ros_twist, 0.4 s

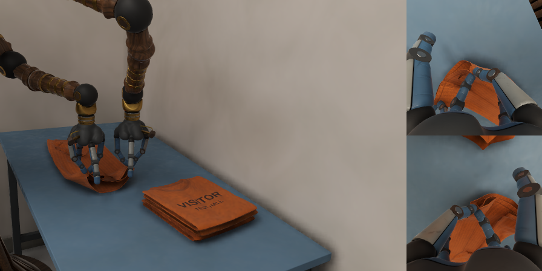R 360 -497 896, 0 0 -100, -62 79 0, 0, tips 0 -5 179, 116 0 177, 0 13 177, -116 0 177. L 204 -414 896, 0 0 -100, -88 47 0, 0, tips 0 9 180, 116 0 177, -1 -10 180, -115 0 177. Base. Camera -816 -1441 1489, 84 45 -30, 49 -87 7

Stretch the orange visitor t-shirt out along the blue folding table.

right_twist: {linear: {x: 0.033, y: 0.048, z: 0.106}, angular: {x: 0.01, y: 0.01, z: 0.16}}
right_gripper: {position: 0.000}
right_thumb: {thumb_x: 0.000, thumb_y: 0.000, thumb_z: 0.000}
right_index: {index_x: 0.000, index_y: 0.000, index_z: 0.000}
right_middle: {middle_x: 0.000, middle_y: 0.000, middle_z: 0.000}
right_ring: {ring_x: 0.000, ring_y: 0.000, ring_z: 0.000}
left_twist: {linear: {x: 0.022, y: 0.054, z: 0.105}, angular: {x: 0.00, y: 0.00, z: 0.00}}
left_gripper: {position: 0.000}
left_thumb: {thumb_x: 0.000, thumb_y: 0.000, thumb_z: 0.000}
left_index: {index_x: 0.000, index_y: 0.000, index_z: 0.000}
left_middle: {middle_x: 0.000, middle_y: 0.000, middle_z: 0.000}
left_ring: {ring_x: 0.000, ring_y: 0.000, ring_z: 0.000}
cmd_vel: {linear: {x: 0.000, y: 0.000}, angular: {z: 0.000}}
